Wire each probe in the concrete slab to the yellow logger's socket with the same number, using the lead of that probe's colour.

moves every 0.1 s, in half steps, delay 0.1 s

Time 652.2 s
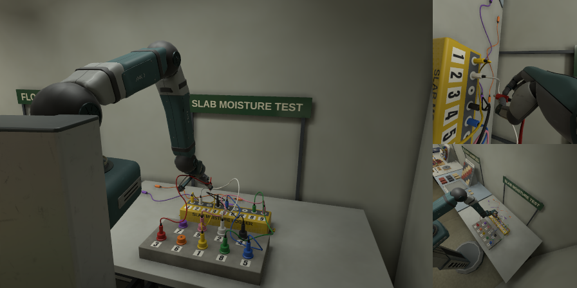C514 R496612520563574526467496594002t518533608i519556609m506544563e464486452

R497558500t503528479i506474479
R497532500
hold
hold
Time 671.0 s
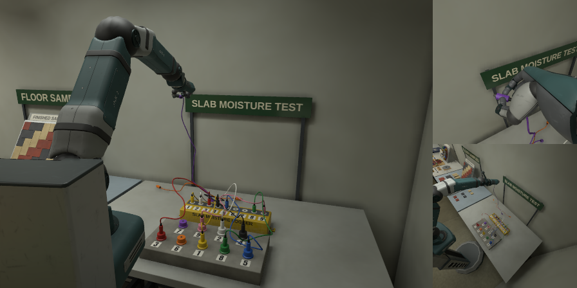C514 R461515562457561567584500554002t518534608i518556609m507545563e444474423

R486396489500498500500
R481412488
R477434487500496500500
R475452486
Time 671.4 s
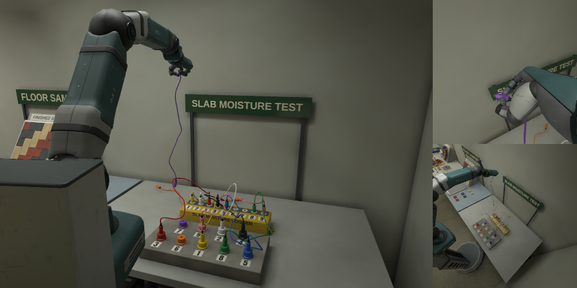C514 R458496559456561566583500555002t518534608i518556609m507545563e443472420

R482476491500498500500
R492492497
hold
hold
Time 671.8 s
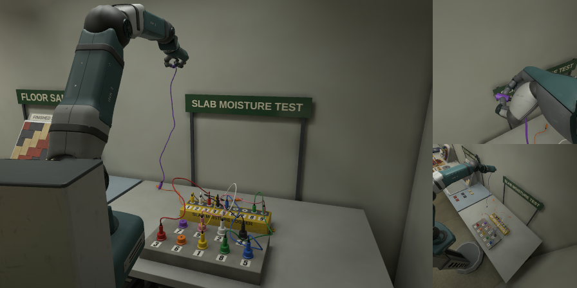C514 R455490557455561565582500557002t518534608i518556609m507545563e442471418

hold
hold
hold
hold
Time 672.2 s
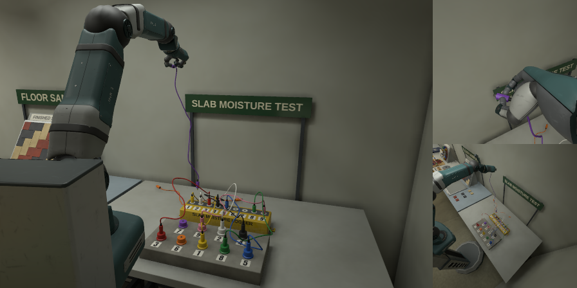C514 R455490557455561565582500557002t518534608i518556609m507545563e442471418

hold
R470494484500496500500
R435492467500490500500
R407502450500486500500
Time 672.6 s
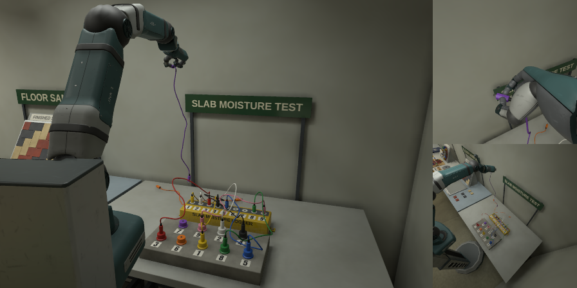C514 R452490557454561565582500558002t518534608i518556609m507545563e441470417

R394516445498484499500
R391526445500480497500
R390528446499478494500
R388528445497474488500
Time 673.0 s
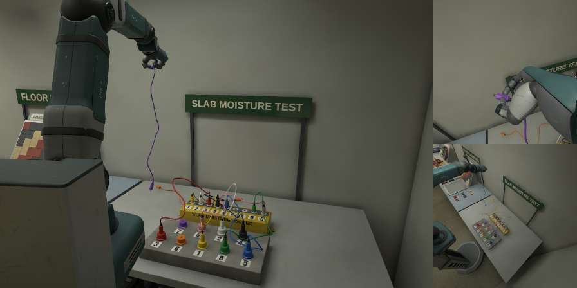C514 R431492545448561559574499567002t518534608i518556609m507545563e436465404

R387528447498468480500
R388530448499466476500
R391532448501464473500
R400540447501462470500
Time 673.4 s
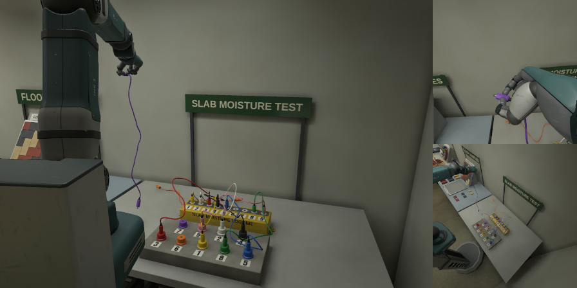C514 R408499533445569547557491581002t518534608i518556609m507545563e433462396

R408550448503462467500
R433558453503466467500
R462566455504470465500
R503568457506476464500
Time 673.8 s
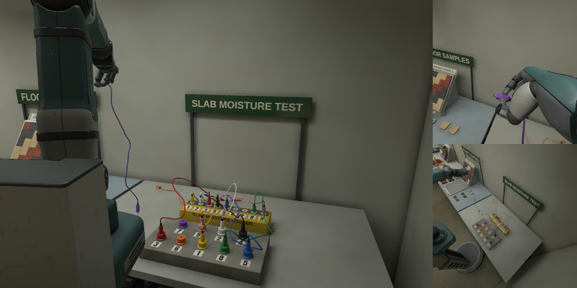C514 R391510521452580535530478593002t518534608i518556609m507545563e432461391

R539568457505480461500
R568568459504486460500
R586566461504490460500
R594564464504490460500
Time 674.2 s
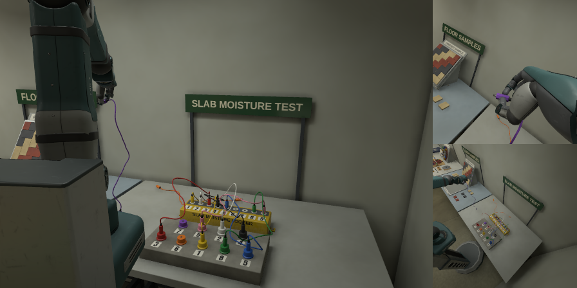C514 R401527511474591533506468594002t518534608i518556609m507545563e434460384

R597562464502492458500
R598562465501492460500
R598564465499494459500
R598564465498494460500
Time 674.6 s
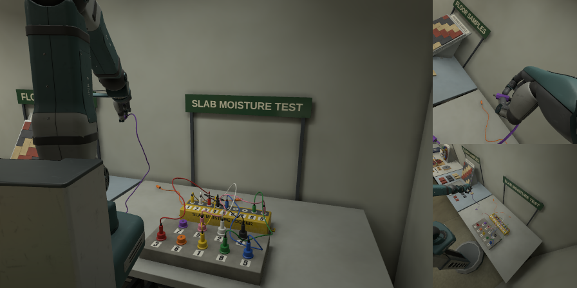C514 R419539504496594534492466594002t518534608i518556609m507545563e435460381

R600566464495494461500
R598570462495494461500
R595572463494496462500
R591578462493496467500
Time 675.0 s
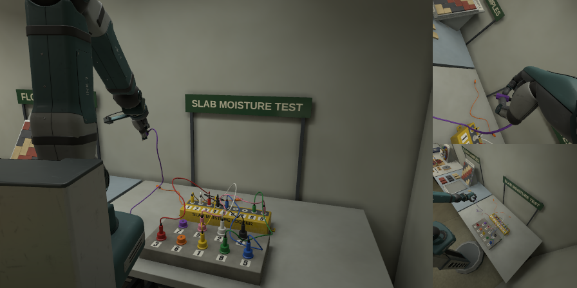C514 R441553497522592533478472593002t518534608i518556609m507545563e435460382

R589582461492496468500
R585588460489496469500
R581592462484496472500
R569602467484496475500
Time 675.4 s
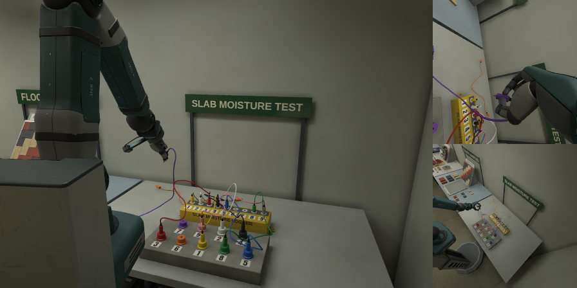C514 R459571489543586529469484594002t518534608i518556609m507545563e438461391

R555612475486494479500
R536618483492496484500
R520620490500496490500
R509614495505498494500
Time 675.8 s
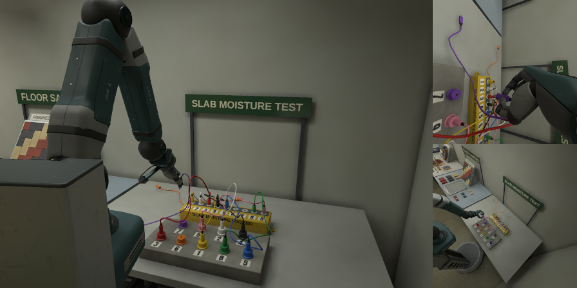C514 R471594483555581523464498593002t518534608i518556609m507545563e446469413

R504600498507500495500
R500578497
R498558499503500500500
R498532499
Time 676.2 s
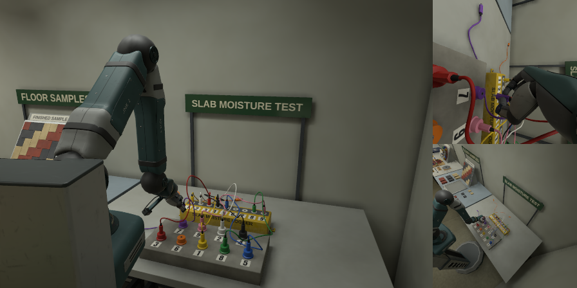C514 R473616482557578526464496593002t518534608i518556609m507545563e453486435

hold
hold
hold
R499500502
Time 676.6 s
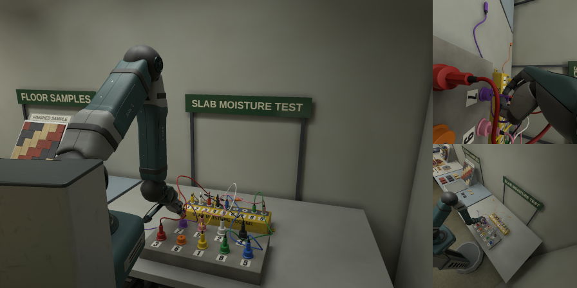C514 R473620482557578526464495593002t518534608i518556609m507545563e454490438

hold
hold
hold
hold
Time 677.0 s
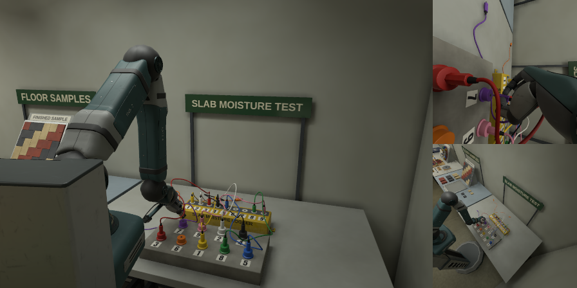C514 R472620482557578526464495593002t518534608i518556609m507545563e454490438

hold
R500500500503494492500
R500502500504490485500
R498504499506488482500
